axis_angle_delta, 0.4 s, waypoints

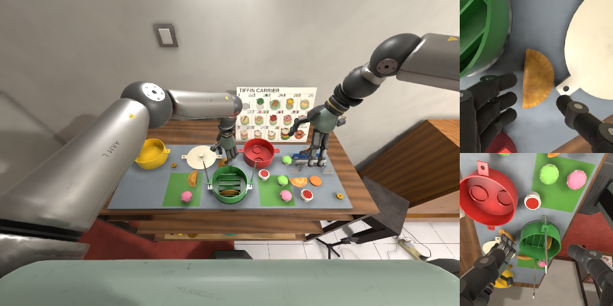R 505 -245 283, -3 38 -92, -97 -24 -7, 70, tips 0 -45 145, 23 102 129, 0 43 147, -23 103 129. L 605 22 68, -6 6 -100, 69 72 0, 44, tips 0 32 145, 23 -30 146, 0 -30 146, -23 -30 147. Base. Head 0 52. Camera 131 -2 700, 61 0 -79, 0 -100 0

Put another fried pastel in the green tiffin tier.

right position: 0.0 0.0 0.0; gripper: 6.9; thumb: 0.0 0.0 0.0; index: 0.0 0.0 0.0; middle: 0.0 0.0 0.0
left position: 0.0 0.0 -3.2; rotation: 0.56 0.44 -0.70 2.5; gripper: 4.3; thumb: 0.0 -0.1 0.0; index: 0.0 0.1 0.1; middle: 0.0 0.0 0.0; ring: 0.0 0.0 0.0
base: 0.0 0.0 0.0
head: 0.1 0.0
